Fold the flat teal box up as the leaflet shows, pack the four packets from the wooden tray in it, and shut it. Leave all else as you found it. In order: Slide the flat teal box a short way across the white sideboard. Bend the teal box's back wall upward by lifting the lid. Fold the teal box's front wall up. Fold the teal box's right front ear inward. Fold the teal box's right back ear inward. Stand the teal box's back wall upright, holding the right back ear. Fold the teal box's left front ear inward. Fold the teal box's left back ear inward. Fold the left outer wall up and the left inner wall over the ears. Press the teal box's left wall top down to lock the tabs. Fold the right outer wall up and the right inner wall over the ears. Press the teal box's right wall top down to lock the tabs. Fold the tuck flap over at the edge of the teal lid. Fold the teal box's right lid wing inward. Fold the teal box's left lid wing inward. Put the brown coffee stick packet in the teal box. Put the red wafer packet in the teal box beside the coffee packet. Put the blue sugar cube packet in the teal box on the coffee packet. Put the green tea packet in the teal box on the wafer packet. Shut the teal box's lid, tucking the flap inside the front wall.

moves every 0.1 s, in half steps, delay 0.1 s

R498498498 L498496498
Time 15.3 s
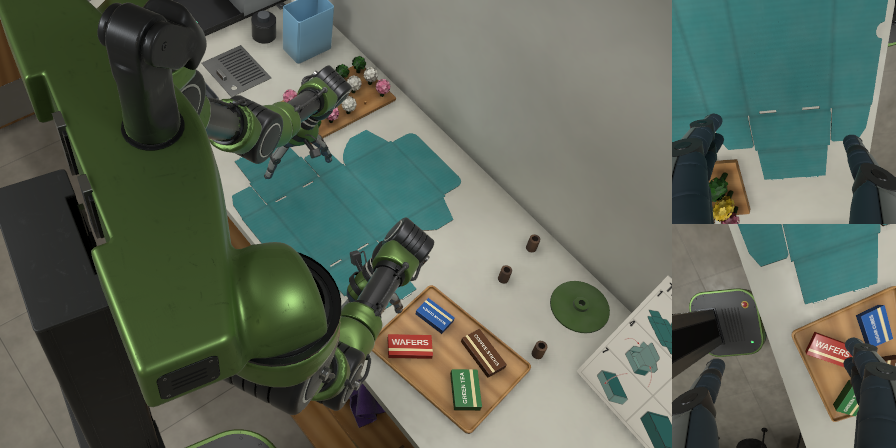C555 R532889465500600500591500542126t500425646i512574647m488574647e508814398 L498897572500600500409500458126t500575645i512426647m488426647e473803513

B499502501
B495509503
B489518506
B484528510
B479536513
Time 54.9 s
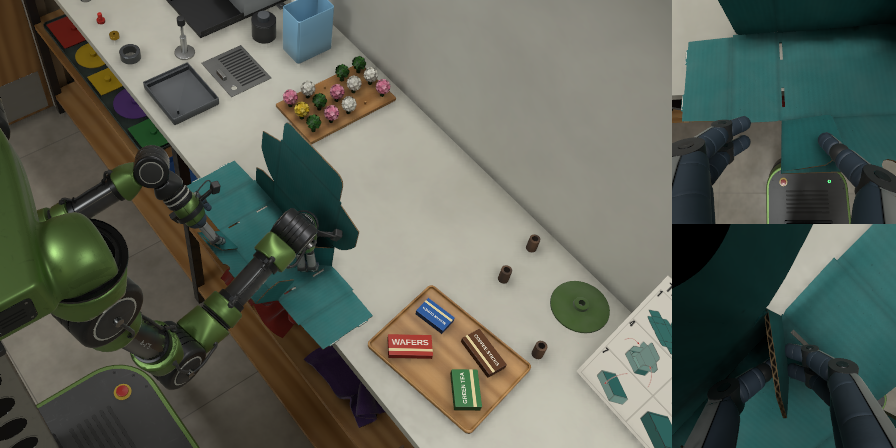C555 R506918517516599501492503400000t500493644i512508646m488509644e438879437 L449909535534590528549509413074t500547646i512456647m488456647e346883503

Lt500500499
L502502500t500499500
hold
hold
Rt500510496i500491497m500491499 L504464509
Rt500519490i500484493m500484495 L506428518
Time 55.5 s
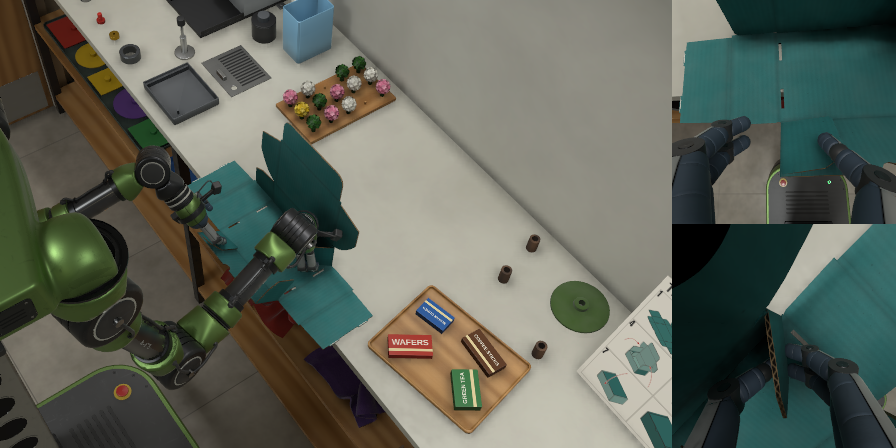C555 R506918517516599501492503400000t500493644i512508646m488509644e438879437 L449909535534590528549509413073t500546645i512456647m488456647e346883503

Rt500528482i500477488m500476490 L514400532500504498500
Ri500477487 L522404548501506494500
R500530500t500527482 L539434576505514489500
R500532502 L553468602508522483500
R500534502i500477488 L563496622511530478500
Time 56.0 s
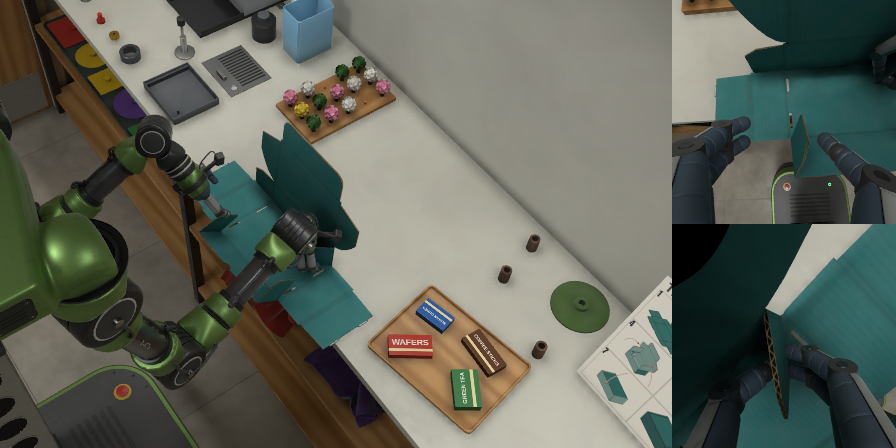C555 R506918517515599501492502400000t500495644i512508646m488509644e438879437 L454892544539588528545508411073t500546645i512456647m488456647e357883508

R500536502 L565510635512536474500
L559516644515546470500
L550518646519552471500
L545520639520554474500
L546520625519550478500
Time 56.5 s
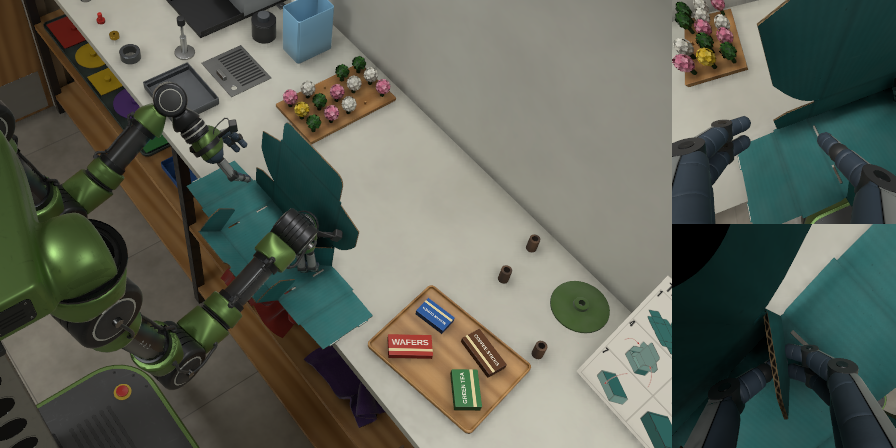C555 R506918517516599501492503400000t500495643i512508646m488509643e438879438 L466893572562576520518511402073t500546645i512456647m488456647e370881521

L554526600514538485500
L559532574508524490500
L552544542505512497500
L536550514
L511548486502500502500
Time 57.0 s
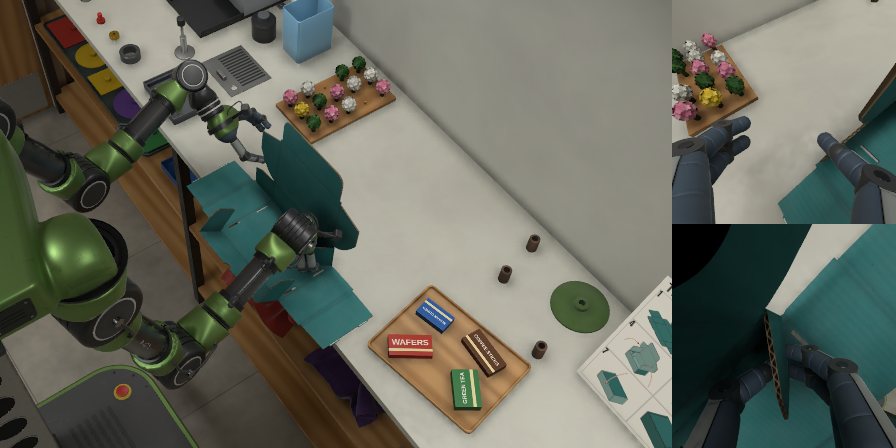C555 R506918517515599501492503400000t500495643i512508646m488509643e438879437 L476899589573568510497518402073t500546645i512456647m488456647e381874537

L488542469501496504500
L469528456499490506500
L457518445498484510500
L457518435495478513500
L464516429494474517500t500503500
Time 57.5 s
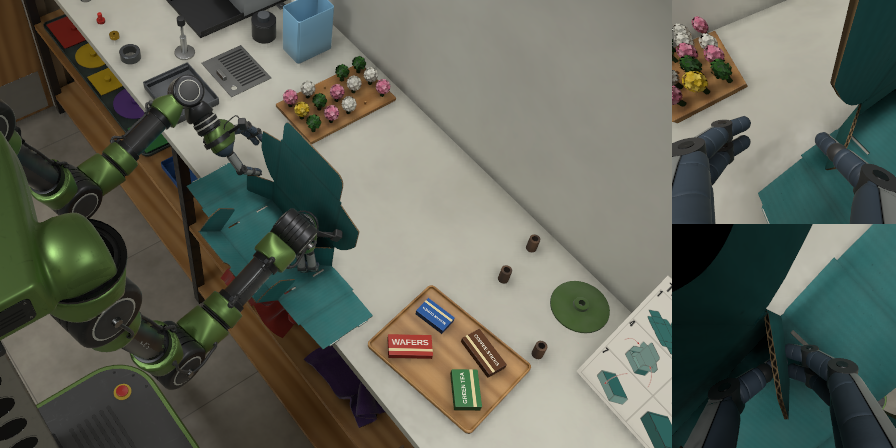C555 R506918517516599501492503400000t500495643i512508646m488509643e438879438 L472905582569571514502517402071t500543645i512456647m488456647e377877531

L482506424495470515500t500503500
L494502423495468513500
L514500427496468507500
L529500435498468502500t500502500
L545500446499468496500
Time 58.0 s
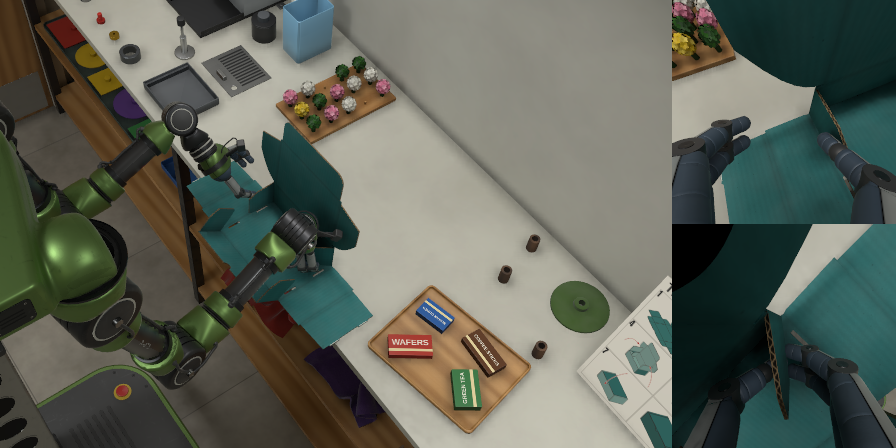C555 R506918517515599501492502400000t500495643i512508646m488509643e438879438 L469906567558577525522515404073t500545645i512456647m488456647e368882518

L555502455499468494500
L564504469502468492500
L563506483502470492500
L548506494501478494500
L523500499
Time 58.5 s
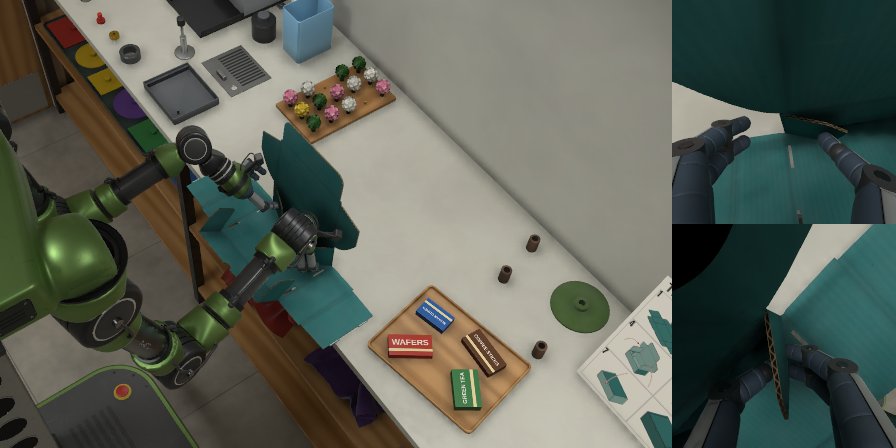C555 R506918517515599501492502400000t500495643i512508646m488509643e438879438 L480906559554575539544514411074t500546645i512456647m488456647e368882514

L490474498502498500500
L464446498506506501500
L435432508514516503500
L413434524521524505500t500499500
L395444540530530504500
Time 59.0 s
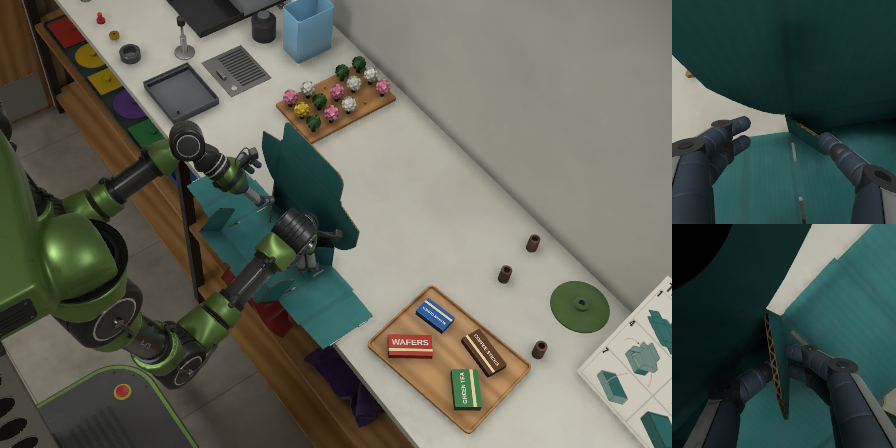C555 R506918517515599501492502400000t500495643i512508646m488509643e438879438 L474898559555573541542518411074t500547645i512456647m488456647e367882513

L389454549534534505500
L418472539526526504500t500499500
L456486523
L488498510
hold
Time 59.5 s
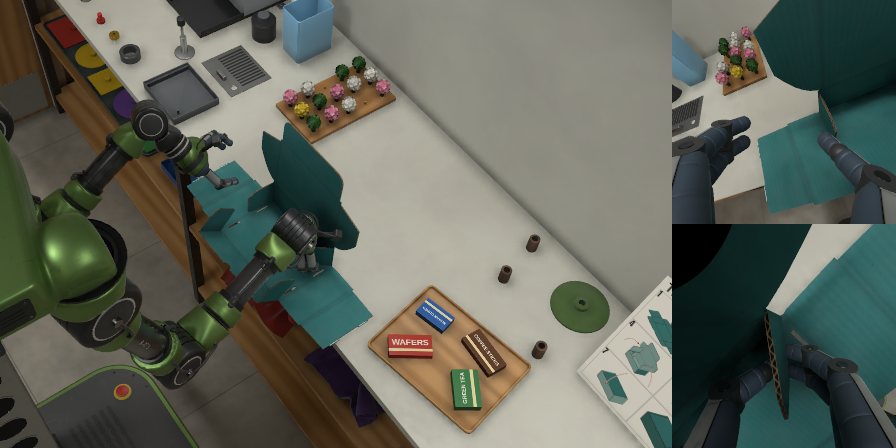C555 R506918517515599501492503400000t500495643i512508646m488509643e438879438 L457890566561566543526534410073t500546645i512456647m488456647e358883510

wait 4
L503504505
hold
hold
hold
L495518505529510506500t500504500i500495500m500496500
